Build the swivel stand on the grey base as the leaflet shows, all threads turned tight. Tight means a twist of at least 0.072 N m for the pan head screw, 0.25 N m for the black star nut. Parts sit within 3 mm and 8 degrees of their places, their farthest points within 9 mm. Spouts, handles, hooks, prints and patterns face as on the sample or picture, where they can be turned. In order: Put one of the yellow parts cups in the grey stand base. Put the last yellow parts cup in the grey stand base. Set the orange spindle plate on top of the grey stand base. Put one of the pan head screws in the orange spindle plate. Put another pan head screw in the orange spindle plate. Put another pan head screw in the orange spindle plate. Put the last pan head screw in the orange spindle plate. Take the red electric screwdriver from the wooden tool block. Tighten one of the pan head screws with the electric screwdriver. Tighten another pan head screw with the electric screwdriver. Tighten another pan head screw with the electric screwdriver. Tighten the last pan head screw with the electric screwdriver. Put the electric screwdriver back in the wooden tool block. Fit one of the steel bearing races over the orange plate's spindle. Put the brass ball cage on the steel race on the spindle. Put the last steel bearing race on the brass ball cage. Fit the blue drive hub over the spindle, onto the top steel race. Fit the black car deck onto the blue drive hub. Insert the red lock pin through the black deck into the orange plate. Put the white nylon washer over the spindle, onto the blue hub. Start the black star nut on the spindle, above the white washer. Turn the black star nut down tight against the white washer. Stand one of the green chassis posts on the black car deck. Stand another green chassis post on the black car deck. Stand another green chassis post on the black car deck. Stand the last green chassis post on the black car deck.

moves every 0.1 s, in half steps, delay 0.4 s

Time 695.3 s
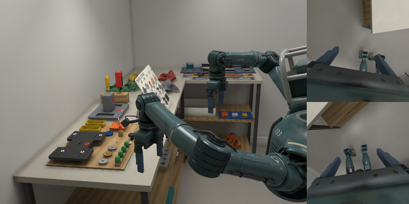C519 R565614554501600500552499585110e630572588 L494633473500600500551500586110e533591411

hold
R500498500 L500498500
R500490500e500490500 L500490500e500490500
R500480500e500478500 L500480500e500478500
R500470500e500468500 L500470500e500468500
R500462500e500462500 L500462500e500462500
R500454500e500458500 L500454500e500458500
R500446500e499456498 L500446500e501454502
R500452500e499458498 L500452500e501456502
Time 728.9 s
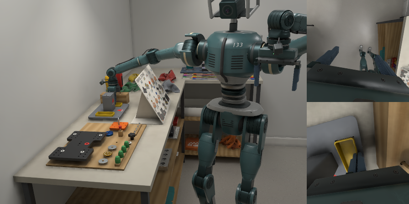C519 R427663725500600501515499599002e497582713 L601574490500600500417500556110e666532526

hold
R500488500
R500474500
R502452499
R501430497500500500520
R500414492
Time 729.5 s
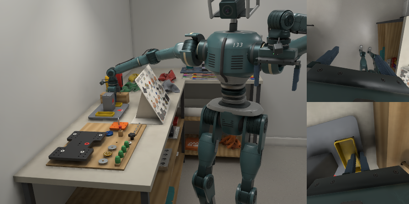C519 R427663725500600501515499599014e497582713 L601574490500600500417500556110e666532526

R499408484
R497408471
R496416459
R494444435
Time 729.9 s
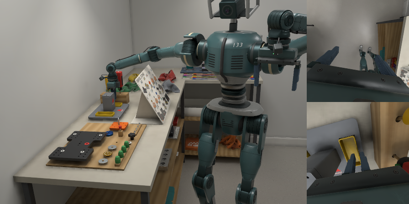C519 R427653725499600501515499599020e499578716 L601574490500600500417500556110e666532526

R493474412
R495492399
R499498396e478502482
R503500396
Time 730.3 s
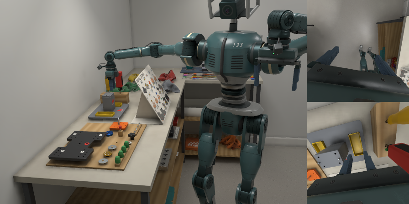C519 R426633719499600501515499599034e501573719 L601574490500600500417500556110e666532526

R507500397
R514502399
R518506398
R521512401
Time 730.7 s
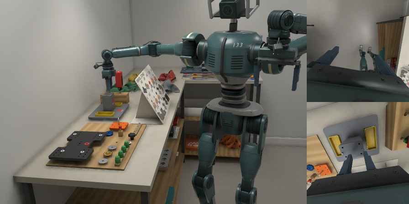C519 R425630698499600501515499599034e498572716 L601574490500600500417500556110e666533526

R524520402
R529524407
R534526408
R539528410
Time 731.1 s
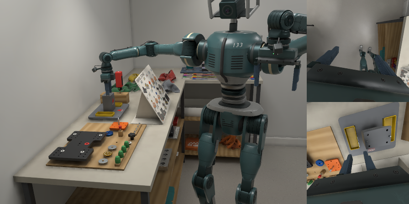C519 R428630676499600501515499599034e493570712 L601574490500600500417500556110e666533526

R541528411498502501500
R544528413
R547526416
R540526433
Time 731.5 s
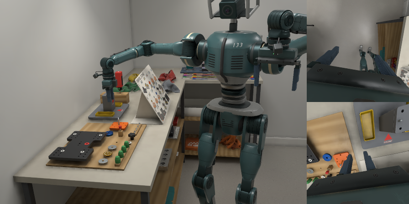C519 R434635655500600501515499599034e487568706 L601574490500600500417500556110e666533526

R529526453
R516524476
R504520492
R498512501
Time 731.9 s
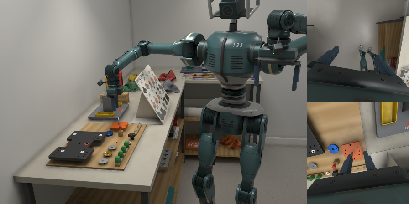C519 R443641636499600500516500599034e481566697 L601574490500600500417500556110e666533526

hold
R500500500
R500500500
hold
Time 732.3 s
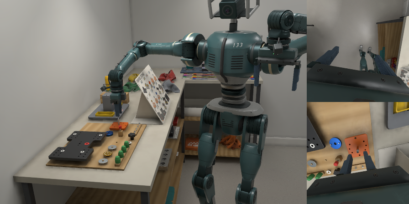C519 R447647630500600500516500599034e479566693 L601574490500600500417500556110e666533526

hold
R496518501500500500488
R494534500e491498486
R496544501e490498480
R500544500e490500482
R500536500
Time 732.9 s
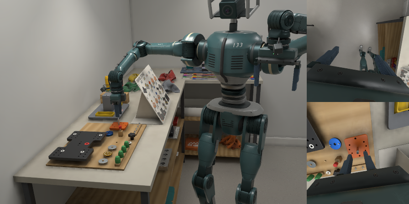C519 R447647630500600500516500599034e479566693 L601574490500600500417500556110e666533526

R499520498
R500510500
hold
hold
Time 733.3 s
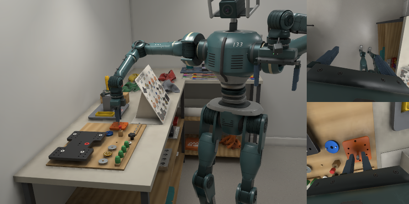C519 R446654630500600500516500599022e477566689 L601574490500600500417500556110e666532525

R500500500500500500478
hold
hold
hold
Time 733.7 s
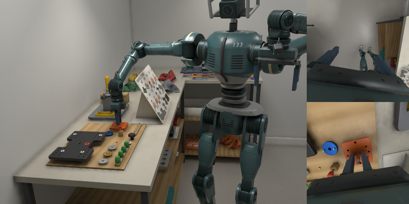C519 R446659630500600500516500599022e476567687 L601574490500600500417500556110e666532526

hold
hold
hold
hold
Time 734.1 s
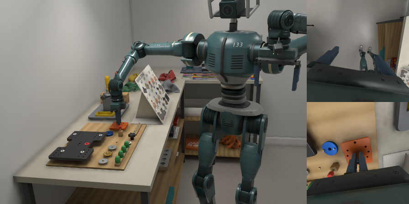C519 R446659630500600500516500599008e476567687 L601574490500600500417500556110e666532525

R500486500
R499470503
R490452516
R479440534
R466436553
R460438567
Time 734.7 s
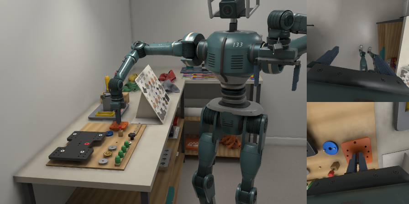C519 R446657630500600500516500599007e477566688 L601574490500600500417500556110e666532525

R458438574
R459438576
R463440577
R466442578e524514528
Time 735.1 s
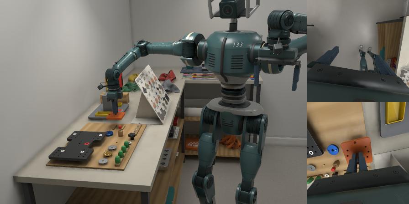C519 R441644639500600500516500599007e481566696 L601574490500600500417500556110e666532525

R468448584
R470458591
R472474597502498499500
R472488599
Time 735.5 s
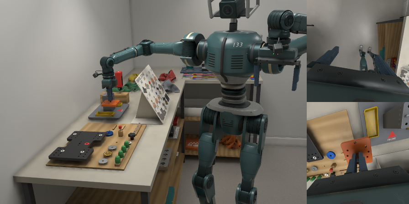C519 R433632653499600500516500599007e487567705 L601574490500600500417500556110e666532525

R476496602
R481498598500500500500
R486502582
R491508559e511510507
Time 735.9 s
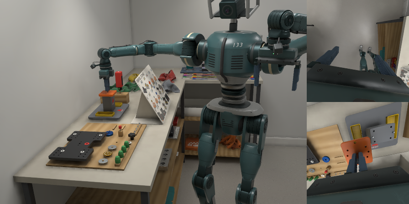C519 R426623675500600500515500599007e491570710 L601574490500600500417500556110e666532526

R495514531
R499518509
R500514500
hold
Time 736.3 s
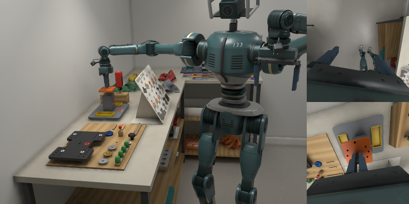C519 R422623695500600500515500599007e495570714 L601574490500600500417500556110e666532526

hold
hold
hold
R502508499
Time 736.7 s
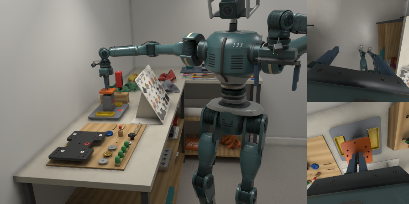C519 R422626697500600500515500599007e495571714 L601574490500600500417500556110e666532526

R502518499
R502520499
R502516499
R500510500
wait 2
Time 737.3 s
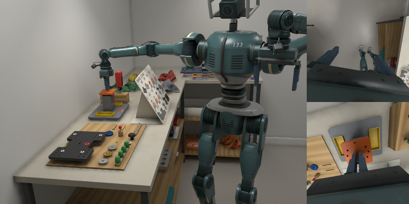C519 R422629697500600500515500599007e495571714 L601574490500600500417500556110e666532526

hold
R500502500500500500517
hold
hold
hold
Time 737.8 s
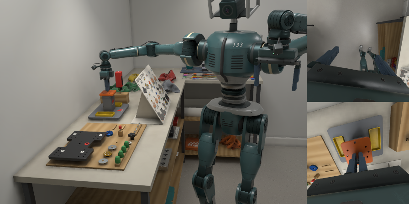C519 R422630697500600500515500599007e495571714 L601574490500600500417500556110e666532526

hold
R500500500
hold
hold
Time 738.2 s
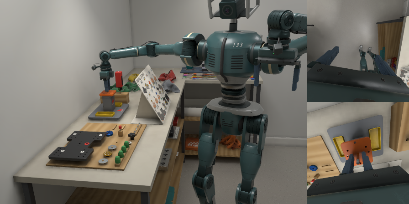C519 R422631697499600500515500599024e495572714 L601574490500600500417500556110e666532526

R500482500
R500464500
R502454499
R503454497
R509456482
R520464462
R535482439
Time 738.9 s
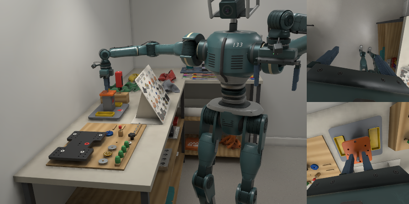C519 R422627697499600500515500599024e496571714 L601574490500600500417500556110e666532526

R546502420e508512506
R550512411
R549514409
R550516411
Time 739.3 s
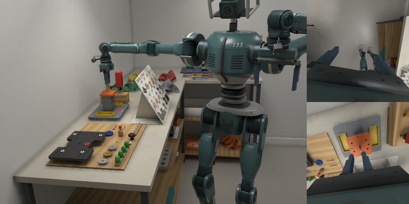C519 R424618693499600500515500599024e496571715 L601574490500600500417500556110e666532526

R550516411
R550516411
R550518411
R548526412e476496476
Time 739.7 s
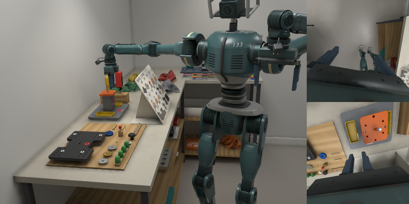C519 R435619675499600500515500599024e497572716 L601574490500600500417500556110e666532525

R546532414
R543538417
R544548421
R543554424
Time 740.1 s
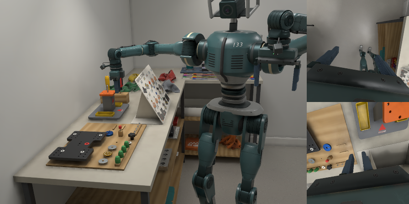C519 R445623655499600500515500599024e494570712 L601574490500600500417500556110e666532525

R541558424
R540558427
R540560427
R540558427e463496422
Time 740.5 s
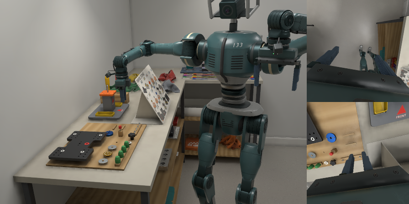C519 R455631637500600500515500599024e486568704 L601574490500600500417500556110e666533526

R538558429e468496418
R532550442498500501500e477500428
R523542459
R512534479
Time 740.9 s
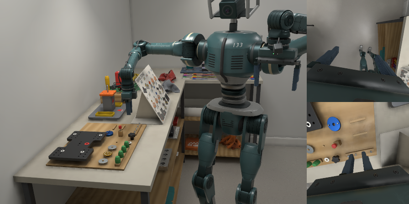C519 R464644621500600500515500599024e478566690 L601574490500600500417500556110e666532526

R502524493
R500512500
hold
R500500500
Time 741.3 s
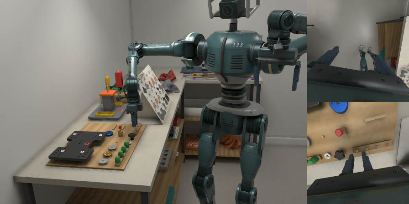C519 R471655608500600500515500599024e472566675 L601574490500600500417500556110e666532525

hold
hold
hold
R493500504500500500492
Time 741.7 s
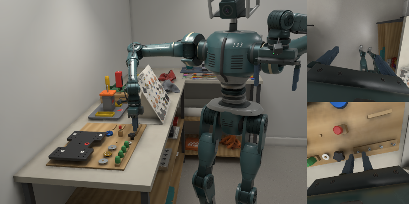C519 R471659607500600500515500599024e472567673 L601574490500600500417500556110e666532526

R487502506
R491512505
R496522501
R500522500
R500514500
hold
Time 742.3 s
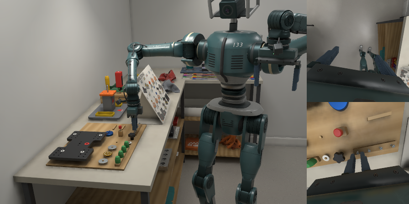C519 R470659608500600499515501599016e472567674 L601574490500600500417500556110e666532526

hold
R500500500500500500484
hold
hold
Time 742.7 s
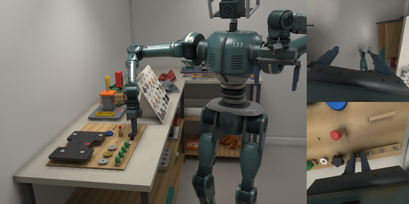C519 R470663608500600499515501599016e472568672 L601574490500600500417500556110e666532526

hold
hold
hold
R500484500
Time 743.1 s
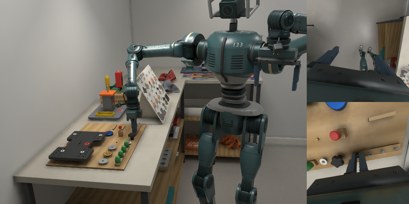C519 R469663608500600499515501599008e472568672 L601574490500600500417500556110e666532526

R499464504
R491446518
R482436535
R471436555
R463436568
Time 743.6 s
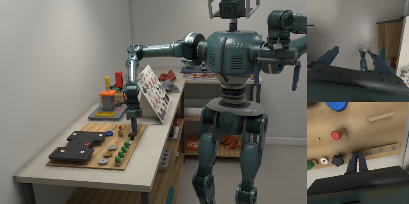C519 R469661608500600499515501599008e472568673 L601574490500600500417500556110e666532526

R461438575
R459438576
R459436576
R459438576
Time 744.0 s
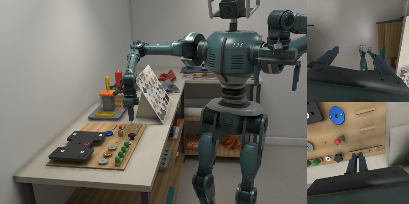C519 R465647618500600499515501599008e475565685 L601574490500600501417500556110e666532525

R458444578e538518547
R456448581e534520540
R456456585e532520534
R454464588
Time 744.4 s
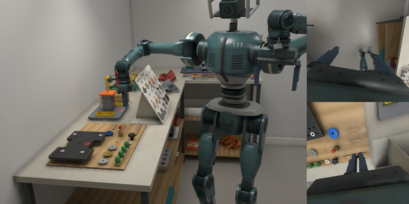C519 R457635632500600499515501599008e484566701 L601574490500600501417500556110e666532525

R450472589
R451476591
R451478591
R451478591
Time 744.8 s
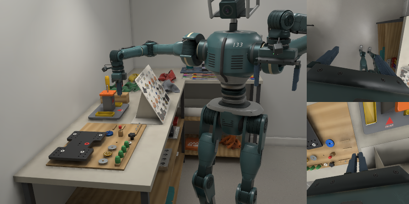C519 R447623652500600499515501599008e492570711 L601574490500600501417500556110e666532526

R451478591e503502503
R452478593e497506497
R449482592
R450492589
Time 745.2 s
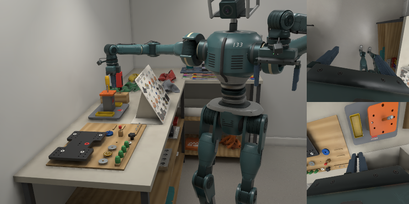C519 R437618670500600499515501599008e496572715 L601574490500600500417500556110e666532526

R456514581
R462534566
R473554542
R486560517
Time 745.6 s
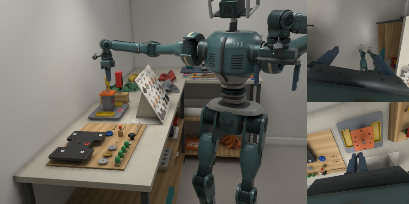C519 R426613692500600499515501599008e496572715 L601574490500600500417500556110e666532525

R495548506
R499530503
R500514500
R499506498
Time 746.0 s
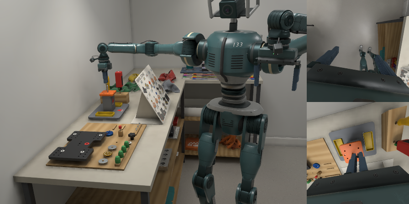C519 R419621705500600500515500599008e494570713 L601574490500600500417500556110e666532525

hold
hold
hold
hold
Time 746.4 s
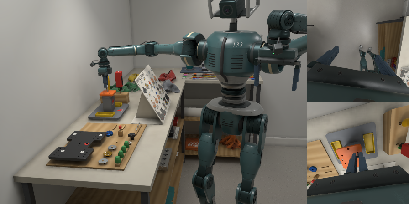C519 R419627705499600500515500599008e494571712 L601574490500600500417500556110e666532525

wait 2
R500506500497500499500
R502512499494500500500
R500514500
R500512500
R500506500
hold
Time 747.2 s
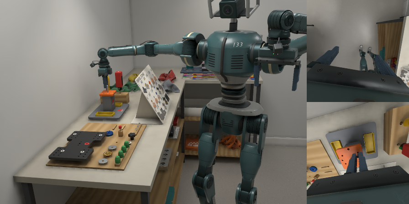C519 R419628705500600499515501599008e493571712 L601574490500600500417500556110e666532525

hold
R500508500
R500516500
R500512500
hold
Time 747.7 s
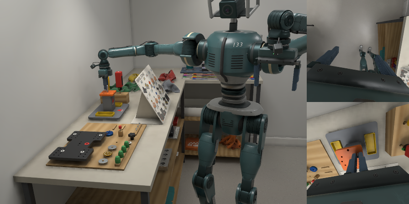C519 R419630705499600497515503599008e494571712 L601574490500600500417500556110e666532525

hold
R500500500500500500510
R500500500500500500507
hold
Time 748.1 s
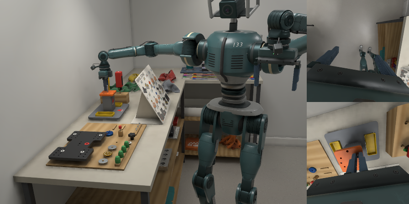C519 R419632705499600497515503599008e494571712 L601574490500600500417500556110e666532525

hold
hold
hold
R500494500
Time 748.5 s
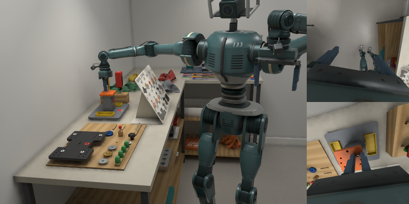C519 R419632705499600497515503599017e494571712 L601574490500600500417500556110e666532525

R500482500
R500460500
R501440496500500500511e500504500
R507436477e498504501
R513444454
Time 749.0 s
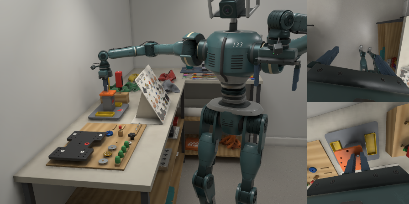C519 R419631705499600497515503599015e494571712 L601574490500600500417500556110e666532525

R517470428502500499500
R522498409
R527518406
R530528409
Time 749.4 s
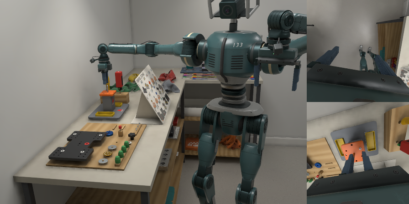C519 R419621703499600497515503599025e494571713 L601574490500600500417500556110e666533526

R534538409500500500500
R537542413
R538542415
R541540416500500500500
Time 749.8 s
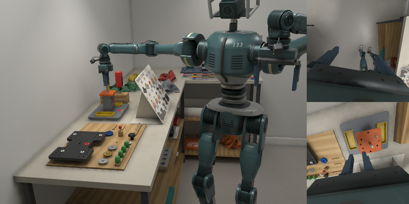C519 R425619683499600498515502599026e494571713 L601574490500600500417500556110e666532526

R546540419
R549542422
R551542423
R554542424500500500500
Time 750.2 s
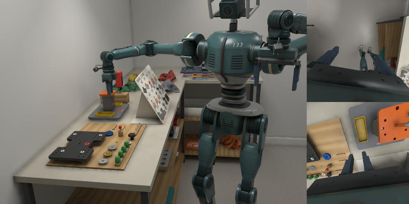C519 R433628664499600498515502599026e492570711 L601574490500600500417500556110e666532526

R557542428
R559542429
R562542432
R565540433
